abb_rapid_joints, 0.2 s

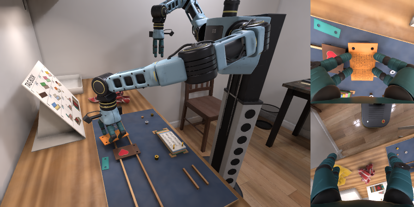R joints -14 136 29 129 -49 70 139, 354 -210 294, 0 0 -100, 0 100 0, 112, tips 19 -66 131, 19 66 131, -19 66 131, -19 -66 131. L joints 77 37 -96 62 -93 73 -30, 572 271 41, -1 0 -100, 56 -83 -1, 42, tips 19 30 114, 19 -28 113, -19 -29 114, -19 30 114. Torso joints 722. Base. Camera 454 801 440, -8 -90 -43, -100 8 2
T_ROB_R: MoveAbsJ [-14.1,135.6,29.2,129.3,-49.3,69.6,139.4], vmax, fine, tool0;
T_ROB_R: g_MoveTo 111.7;
T_ROB_R: Set_thumb [18.6,-65.8,131.2];
T_ROB_R: Set_index [18.6,65.7,131.2];
T_ROB_R: Set_middle [-18.6,65.7,131.2];
T_ROB_R: Set_ring [-18.6,-65.7,131.2];
T_ROB_L: MoveAbsJ [76.8,36.5,-95.8,62.1,-92.8,73.5,-29.8], vmax, fine, tool0;
T_ROB_L: g_MoveTo 42.0;
T_ROB_L: Set_thumb [18.6,29.8,114.5];
T_ROB_L: Set_index [18.6,-28.4,113.4];
T_ROB_L: Set_middle [-18.6,-28.6,113.6];
T_ROB_L: Set_ring [-18.6,29.6,114.4];
Set_torso [722.1];
Set_base [0.0,0.0,0.0];

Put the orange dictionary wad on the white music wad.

T_ROB_R: MoveAbsJ [-14.2,135.6,29.2,129.4,-49.4,69.5,139.5], vmax, fine, tool0;
T_ROB_L: MoveAbsJ [79.9,46.9,-98.3,80.1,-93.7,73.8,-8.5], vmax, fine, tool0;
T_ROB_L: g_MoveTo 27.2;
T_ROB_L: Set_thumb [18.6,17.8,109.5];
T_ROB_L: Set_index [18.6,-10.4,104.4];
T_ROB_L: Set_middle [-18.6,-10.6,104.6];
T_ROB_L: Set_ring [-18.6,12.6,107.4];
